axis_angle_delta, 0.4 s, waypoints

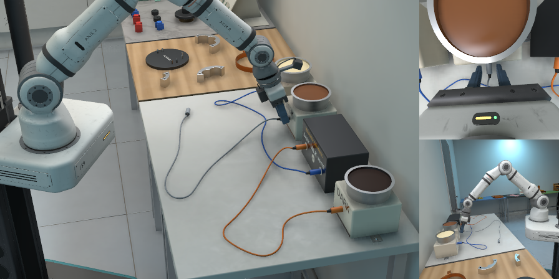R 647 293 54, 28 15 -95, 48 -88 0, 33. Base. Camera 991 -1408 1074, -27 80 -54, 95 30 -3

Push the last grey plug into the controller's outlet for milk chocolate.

position: -4.7 -0.4 3.1; rotation: -0.03 0.00 1.00 9.6
base: 0.0 0.0 0.0
